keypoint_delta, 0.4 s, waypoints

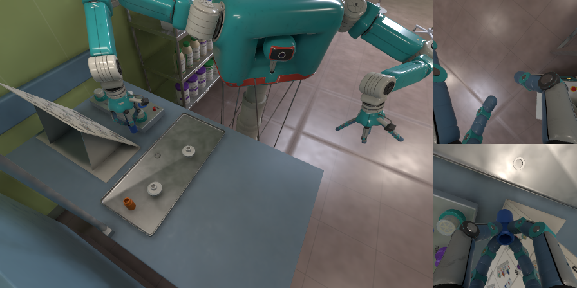R -297 565 512, 1 100 -1, -82 0 -58, 14, tips 0 -14 122, 14 0 123, 0 14 123, -14 0 123. L 581 584 480, 33 92 -20, -59 4 -81, 36, tips 0 25 124, 96 0 108, 0 -24 123, -96 0 108. Base. Camera 1578, 3 81 59, 100 -3 0

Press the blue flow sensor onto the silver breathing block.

R427500560489501491510501511t500520487i471500479m500470479r530500479 L500500502498500494503500501i499500500m500499500r500500500 B500500500
